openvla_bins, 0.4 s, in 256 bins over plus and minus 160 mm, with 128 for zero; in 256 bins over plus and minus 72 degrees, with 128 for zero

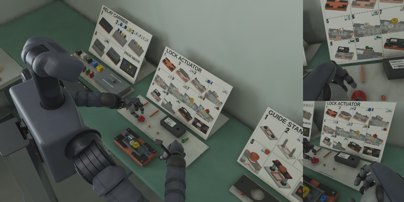R 57 221 1521, -46 29 84, 61 -58 53, 15, tips 17 26 106, 17 68 108, 6 43 74, -10 40 66, -22 39 59. L -57 67 1761, 43 73 53, -47 68 -56, 11, tips 15 -29 125, 15 -65 126, 6 -43 74, -10 -40 66, -21 -39 59. Camera 1388, -1 -68 -73

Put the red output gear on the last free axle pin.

128 128 128 128 128 128 39 128 128 128 128 128 128 128 128 128 128 128 128 128 128 128 129 133 134 128 128 128 28 128 128 128 128 128 128 128 128 128 128 128 128 128 128 128
